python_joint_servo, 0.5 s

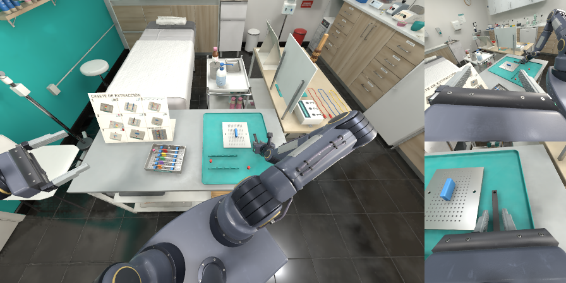R joints 90 51 24 117 -33 -40 151, 332 -551 20, 70 -36 -61, -45 -89 0, 30. L joints 10 8 -15 110 63 85 40, 413 174 436, 25 -96 -16, -94 -20 -27, 110. Torso joints 584. Base. Head -32 55. Camera 33 -39 786, 49 -30 -82, -52 -85 0
right.servo_j([1.570, 0.891, 0.421, 2.038, -0.583, -0.706, 2.639])
right.gripper.move(0.030)
left.servo_j([0.173, 0.138, -0.258, 1.911, 1.100, 1.480, 0.704])
left.gripper.move(0.110)
torso.move(0.584)
base.move(0.000, 0.000, 0.000)
head.move(-0.551, 0.963)

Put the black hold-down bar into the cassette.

right.servo_j([1.570, 0.893, 0.420, 2.037, -0.583, -0.706, 2.639])
right.gripper.move(0.003)
